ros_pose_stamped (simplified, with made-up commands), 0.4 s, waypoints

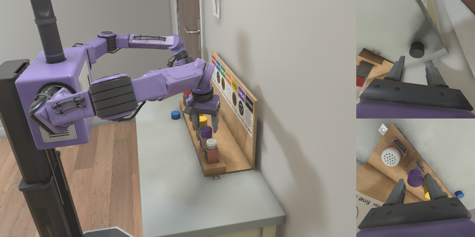R 523 -167 118, 9 17 -98, -87 49 0, 54. L 579 397 60, 34 -39 -86, 76 66 0, 54. Base. Camera 341 -1088 660, 9 88 -47, 99 -13 -7
right_pose: {position: {x: 0.5229, y: -0.1668, z: 0.1183}, orientation: {x: -0.501, y: 0.860, z: 0.050, w: 0.082}}
right_gripper: {position: 0.0540}
left_pose: {position: {x: 0.5791, y: 0.3968, z: 0.0600}, orientation: {x: 0.400, y: 0.877, z: -0.109, w: 0.243}}
left_gripper: {position: 0.0538}
base: {forward: 0.0000, left: 0.0000, turn_left: 0.000}

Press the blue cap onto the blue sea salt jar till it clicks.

right_pose: {position: {x: 0.5144, y: -0.1290, z: 0.1775}, orientation: {x: -0.457, y: 0.884, z: 0.046, w: 0.085}}
left_pose: {position: {x: 0.5789, y: 0.3970, z: 0.0598}, orientation: {x: 0.400, y: 0.877, z: -0.109, w: 0.243}}
